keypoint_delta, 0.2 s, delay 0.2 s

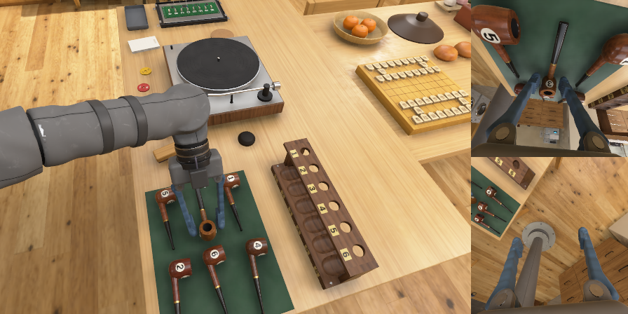R 241 310 -60, 0 100 0, 91 0 -41, 124. L -34 566 220, 14 86 -49, 96 0 28, 43. Camera 596, 4 82 57, 100 -5 0

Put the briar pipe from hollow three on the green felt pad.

R500500500 L499492501511500502490500496
